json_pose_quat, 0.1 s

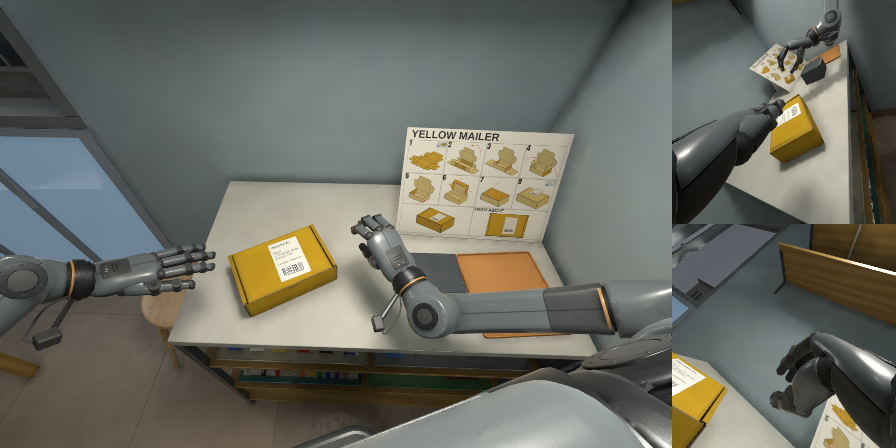R 484 -191 172, 80 13 -59, 58 11 81, 25, tips 17 26 124, 25 67 124, 6 67 125, -14 67 121. L 474 213 157, 5 -18 -98, -33 93 -18, 28, tips 58 -103 74, 33 -143 97, 6 -153 101, -22 -144 97. Base. Head -17 50. Camera 124 -23 693, 61 -19 -77, -29 -96 0
{"right": {"position": [0.484, -0.191, 0.172], "rotation": [0.297, 0.574, 0.681, 0.344], "gripper": 0.025, "thumb": [0.017, 0.026, 0.124], "index": [0.025, 0.067, 0.124], "middle": [0.006, 0.067, 0.125], "ring": [-0.014, 0.067, 0.121]}, "left": {"position": [0.474, 0.213, 0.157], "rotation": [0.009, -0.167, 0.982, -0.091], "gripper": 0.028, "thumb": [0.058, -0.103, 0.074], "index": [0.033, -0.143, 0.097], "middle": [0.006, -0.153, 0.101], "ring": [-0.022, -0.144, 0.097]}, "base": [0.000, 0.000, 0.000], "head": [-0.295, 0.874]}

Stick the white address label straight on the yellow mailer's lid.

{"right": {"thumb": [0.017, 0.025, 0.124]}, "left": {"position": [0.474, 0.211, 0.155], "ring": [-0.022, -0.144, 0.098]}, "head": [-0.294, 0.873]}
